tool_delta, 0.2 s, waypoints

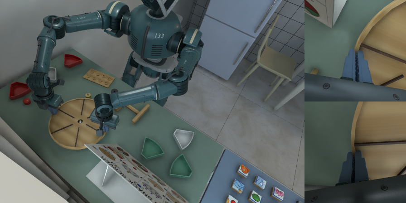R -354 789 485, 0 100 -1, 96 0 -28, 3. L -102 789 410, -1 100 1, -96 -1 28, 3. Base. Camera 870, 11 79 60, 99 -14 0

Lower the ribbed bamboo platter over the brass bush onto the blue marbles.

R502505503500500500497 L498494503500500500497 B500500500
